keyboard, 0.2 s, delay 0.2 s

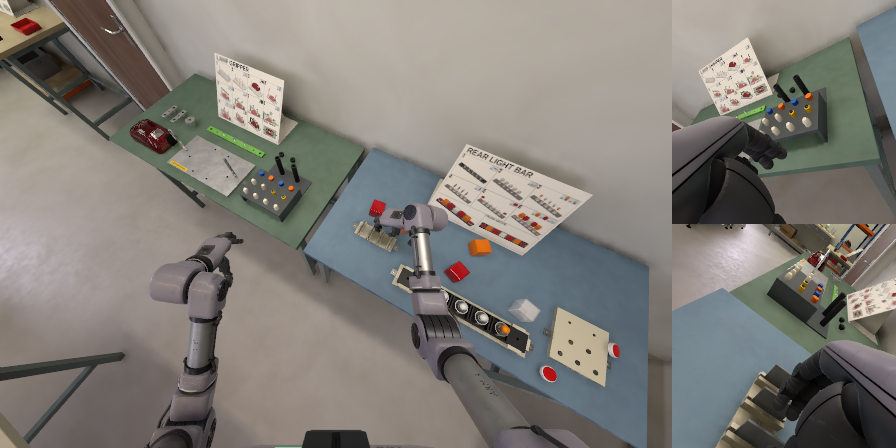R 189 801 328, 1 100 -2, -86 1 52, 31, tips 15 24 124, 23 70 125, 5 70 125, -11 40 66, -27 37 60. L -309 661 181, 0 100 0, 0 0 -100, 96, tips 15 12 123, 26 -105 124, 5 -106 125, -16 -106 122, -40 -102 103. Base. Head 0 66. Camera 892, 0 91 41, 100 0 0

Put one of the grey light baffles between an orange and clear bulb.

R> f4 w1 x1 thumb 0 1 0 index 0 -1 0 middle 0 -1 0
